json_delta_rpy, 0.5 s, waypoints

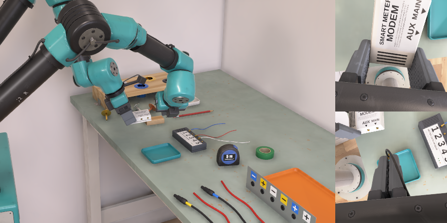R 646 -48 176, -1 73 -68, 100 -3 -5, 1. L 558 88 99, 42 -4 -91, -10 -100 0, 54. Camera 128 -1616 929, 29 86 -42, 95 -31 2

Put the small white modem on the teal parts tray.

{"right": {"position": {"x": -2.0, "y": 4.8, "z": -14.3}, "rotation": {"roll": -0.2, "pitch": 1.5, "yaw": 3.8}, "grip": 0.00}, "left": {"position": {"x": 43.1, "y": -53.1, "z": 52.6}, "rotation": {"roll": -3.3, "pitch": -3.4, "yaw": 5.5}, "grip": 0.47}}
